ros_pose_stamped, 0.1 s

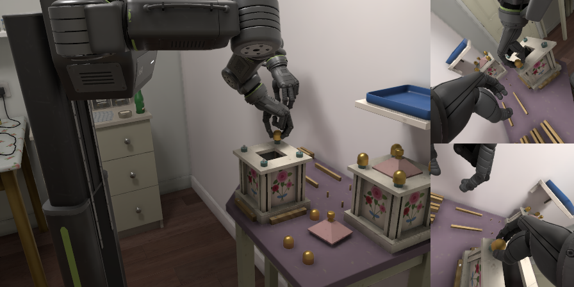R 440 101 180, 1 -1 -100, 99 -13 1, 17, tips 12 24 104, 20 54 105, 5 53 105, -9 36 47, -18 35 43. L 467 233 220, 0 0 -100, -42 91 0, 25, tips 12 -20 104, 20 -58 105, 5 -58 105, -8 -33 55, -18 -33 50. Base. Camera 352 -877 555, -8 92 -37, 100 6 -6
right_pose: {position: {x: 0.4403, y: 0.1010, z: 0.1801}, orientation: {x: 0.753, y: 0.658, z: 0.002, w: 0.009}}
right_gripper: {position: 0.0167}
right_thumb: {thumb_x: 0.0117, thumb_y: 0.0243, thumb_z: 0.1043}
right_index: {index_x: 0.0200, index_y: 0.0538, index_z: 0.1052}
right_middle: {middle_x: 0.0050, middle_y: 0.0534, middle_z: 0.1051}
right_ring: {ring_x: -0.0087, ring_y: 0.0362, ring_z: 0.0472}
right_little: {little_x: -0.0183, little_y: 0.0351, little_z: 0.0428}
left_pose: {position: {x: 0.4671, y: 0.2328, z: 0.2204}, orientation: {x: -0.217, y: 0.976, z: -0.002, w: 0.000}}
left_gripper: {position: 0.0249}
left_thumb: {thumb_x: 0.0123, thumb_y: -0.0203, thumb_z: 0.1042}
left_index: {index_x: 0.0198, index_y: -0.0579, index_z: 0.1051}
left_middle: {middle_x: 0.0049, middle_y: -0.0578, middle_z: 0.1050}
left_ring: {ring_x: -0.0080, ring_y: -0.0334, ring_z: 0.0550}
left_little: {little_x: -0.0180, little_y: -0.0329, little_z: 0.0499}
base: {forward: 0.0000, left: 0.0000, turn_left: 0.000}

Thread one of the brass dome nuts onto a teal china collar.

right_pose: {position: {x: 0.4411, y: 0.0991, z: 0.1800}, orientation: {x: 0.756, y: 0.654, z: 0.000, w: 0.009}}
right_gripper: {position: 0.0017}
right_thumb: {thumb_x: 0.0146, thumb_y: 0.0384, thumb_z: 0.1003}
right_index: {index_x: 0.0185, index_y: 0.0449, index_z: 0.1025}
right_middle: {middle_x: 0.0054, middle_y: 0.0466, middle_z: 0.1029}
right_ring: {ring_x: -0.0090, ring_y: 0.0356, ring_z: 0.0468}
right_little: {little_x: -0.0180, little_y: 0.0351, little_z: 0.0427}
left_pose: {position: {x: 0.4679, y: 0.2308, z: 0.2208}, orientation: {x: -0.216, y: 0.976, z: -0.001, w: 0.001}}
left_gripper: {position: 0.0253}
left_thumb: {thumb_x: 0.0130, thumb_y: -0.0196, thumb_z: 0.1042}
left_index: {index_x: 0.0198, index_y: -0.0578, index_z: 0.1051}
left_little: {little_x: -0.0178, little_y: -0.0330, little_z: 0.0499}
base: {forward: 0.0001, left: 0.0001, turn_left: 0.000}
